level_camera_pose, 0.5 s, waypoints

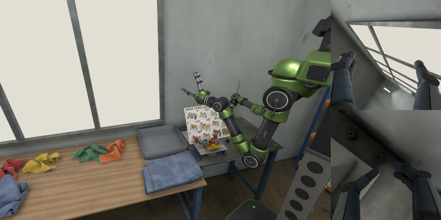R 537 858 1505, -32 90 29, 51 -9 85, 32, tips 0 -25 146, 12 24 147, -12 24 146. L 147 353 1067, -58 -62 53, -46 79 41, 126, tips 0 75 145, 12 -74 147, -12 -74 147. Base. Camera 924, 0 45 89, 100 1 0
R634714626468590529551491585032t500500500i500500500m500500500 L537588517442438553454579541126t500500500i500500500m500500500 B500500500

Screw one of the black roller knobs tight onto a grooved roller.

R623716628473592530550487585032
